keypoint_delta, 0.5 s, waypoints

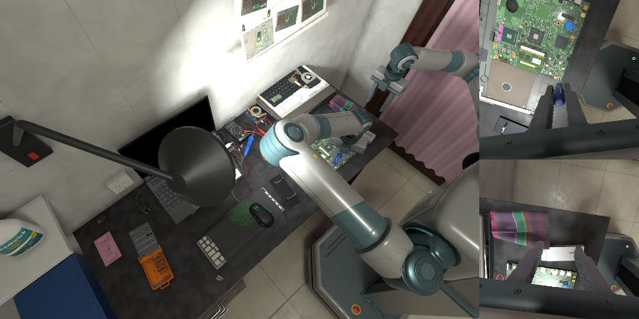R 545 984 785, 0 100 0, 64 0 -77, 60. L 346 1017 532, 0 100 -1, 92 -1 -40, 19. Base. Camera 1131, -5 88 47, 100 5 0

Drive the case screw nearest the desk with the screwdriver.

R500500500 L501504499463500495538500503 B500500500
